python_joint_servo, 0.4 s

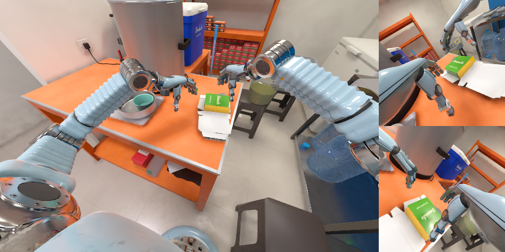R joints 84 36 -52 84 -125 61 -148, 682 74 134, 0 3 -100, 83 55 2, 108, tips 17 24 127, 25 153 127, 7 154 128, -11 155 123, -28 155 103. L joints 30 59 -2 119 56 -67 28, 580 227 105, 4 -17 -98, -97 23 -8, 108, tips 16 -23 126, 25 -155 128, 7 -155 127, -11 -156 122, -28 -156 103. Torso joints 284. Camera 157 31 439, 62 26 -74, 39 -92 0
right.servo_j([1.461, 0.621, -0.913, 1.466, -2.184, 1.061, -2.590])
right.gripper.move(0.108)
right.move_thumb(0.017, 0.024, 0.127)
right.move_index(0.025, 0.153, 0.127)
right.move_middle(0.007, 0.154, 0.128)
right.move_ring(-0.011, 0.155, 0.123)
right.move_little(-0.028, 0.155, 0.103)
left.servo_j([0.516, 1.037, -0.035, 2.069, 0.981, -1.169, 0.480])
left.gripper.move(0.108)
left.move_thumb(0.016, -0.023, 0.126)
left.move_index(0.025, -0.155, 0.128)
left.move_middle(0.007, -0.155, 0.127)
left.move_ring(-0.011, -0.156, 0.122)
left.move_little(-0.028, -0.156, 0.103)
torso.move(0.284)

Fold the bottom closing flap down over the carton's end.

right.servo_j([1.467, 0.704, -0.870, 1.549, -2.122, 1.117, -2.601])
right.move_thumb(0.016, 0.022, 0.127)
right.move_index(0.025, 0.155, 0.128)
right.move_middle(0.007, 0.156, 0.128)
right.move_ring(-0.011, 0.156, 0.123)
right.move_little(-0.028, 0.156, 0.103)
left.servo_j([0.524, 1.106, 0.046, 2.114, 1.081, -1.234, 0.508])
left.move_index(0.025, -0.155, 0.127)
